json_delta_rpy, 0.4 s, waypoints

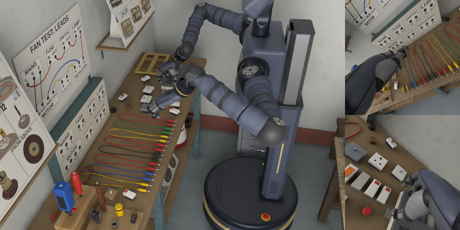R 480 -123 871, -2 -1 -100, 100 -9 -2, 38, tips 15 11 124, 15 83 125, 6 44 74, -10 41 66, -21 39 60. L 380 390 1068, 0 0 -100, -100 0 0, 0, tips 64 -96 80, 23 -80 105, 5 -84 111, -13 -78 106, -31 -69 91. Base. Camera 155 1460 1947, 15 -77 -63, -99 -16 -3

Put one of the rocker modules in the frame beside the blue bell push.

{"right": {"position": {"x": 5.7, "y": 26.0, "z": -21.5}, "rotation": {"roll": 0.1, "pitch": -1.1, "yaw": 0.0}, "grip": 0.40, "thumb": {"thumb_x": 0.0, "thumb_y": 0.1, "thumb_z": 0.0}, "index": {"index_x": 0.3, "index_y": 0.6, "index_z": 0.3}, "middle": {"middle_x": 0.0, "middle_y": 0.3, "middle_z": -0.3}, "ring": {"ring_x": 0.0, "ring_y": 0.0, "ring_z": -0.6}, "little": {"little_x": -0.6, "little_y": 0.1, "little_z": -0.4}}, "left": {"position": {"x": -0.3, "y": -0.5, "z": 0.3}, "thumb": {"thumb_x": 0.5, "thumb_y": 0.1, "thumb_z": -0.7}, "index": {"index_x": -0.1, "index_y": -0.6, "index_z": 0.6}, "middle": {"middle_x": 0.0, "middle_y": 0.1, "middle_z": -0.1}, "ring": {"ring_x": 0.0, "ring_y": 0.1, "ring_z": 0.0}}}
